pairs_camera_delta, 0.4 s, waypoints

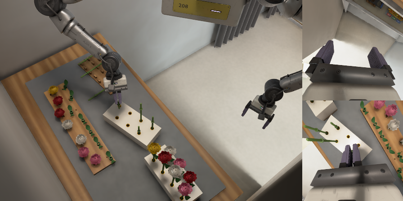R -145 -3 1303, 10 91 39, -98 16 -11, 6. L 470 83 1351, -23 73 65, -79 -53 31, 94. Base. Camera 2131, 2 -54 -84

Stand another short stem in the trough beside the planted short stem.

R: position x=+34 y=+43 z=-22 rotation rx=-14.0 ry=-3.0 rz=-11.8 grip=-1 | L: position x=+0 y=+0 z=+0 | base forward=+0 left=+0 turn_left=+0.0
